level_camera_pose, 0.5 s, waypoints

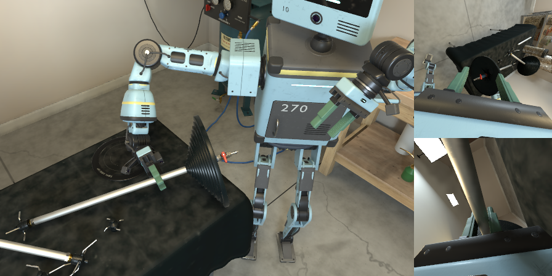R -141 836 694, 48 4 -88, 16 98 13, 22. L 299 548 638, -57 81 -17, -78 -59 -19, 62. Camera 959, 1 68 74, 100 -1 0
R465709424548504412516598513022 L575637409443581483422441481062

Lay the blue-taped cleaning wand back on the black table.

R465711424548505412516598514000 L575637410
